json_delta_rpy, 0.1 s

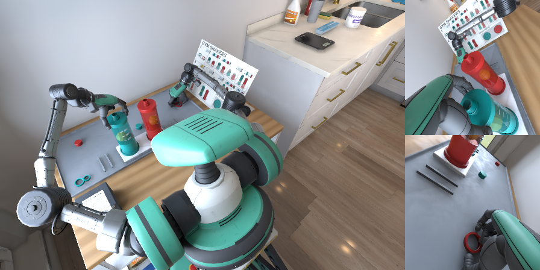R 699 -245 1, 0 0 -100, 12 99 0, 30, tips 16 16 107, 16 78 108, 7 43 74, -10 41 66, -22 39 59. L 567 114 215, 1 -2 -100, -29 96 -2, 70, tips 23 -3 124, 22 -89 125, 4 -88 124, -10 -42 56, -22 -41 51. Base. Camera -116 193 786, 53 -39 -75, -61 -79 -2

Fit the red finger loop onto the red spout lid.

{"left": {"grip": 0.57}}
